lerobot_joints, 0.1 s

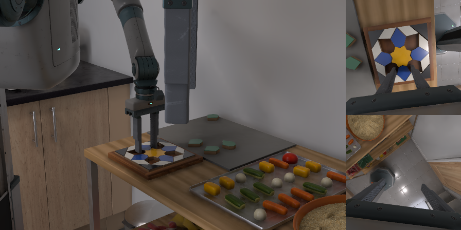R joints -2 120 8 124 118 -78 34, 404 -446 1332, 0 0 -100, 0 -100 0, 128. L joints 55 87 -117 131 37 -50 21, 222 456 894, 0 1 -100, -70 -71 0, 51. Torso joints 917. Base. Camera 445 -994 1487, -9 94 -32, 100 10 1
{"right_j1.pos": -2.2, "right_j2.pos": 119.7, "right_j3.pos": 8.2, "right_j4.pos": 124.4, "right_j5.pos": 117.9, "right_j6.pos": -77.9, "right_j7.pos": 34.2, "right_grip.pos": 100, "left_j1.pos": 54.5, "left_j2.pos": 86.9, "left_j3.pos": -117.1, "left_j4.pos": 131.5, "left_j5.pos": 37.0, "left_j6.pos": -50.4, "left_j7.pos": 21.1, "left_grip.pos": 40, "t1.pos": 916.5, "forward.pos": 0.0, "left.pos": 0.0, "turn_left.pos": 0.0}

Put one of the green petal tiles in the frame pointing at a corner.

{"right_j1.pos": -2.2, "right_j2.pos": 119.6, "right_j3.pos": 8.2, "right_j4.pos": 124.5, "right_j5.pos": 117.9, "right_j6.pos": -77.9, "right_j7.pos": 34.2, "right_grip.pos": 100, "left_j1.pos": 56.2, "left_j2.pos": 89.4, "left_j3.pos": -115.4, "left_j4.pos": 132.8, "left_j5.pos": 40.6, "left_j6.pos": -51.3, "left_j7.pos": 14.9, "left_grip.pos": 40, "t1.pos": 916.6, "forward.pos": -0.1, "left.pos": 0.0, "turn_left.pos": 0.0}
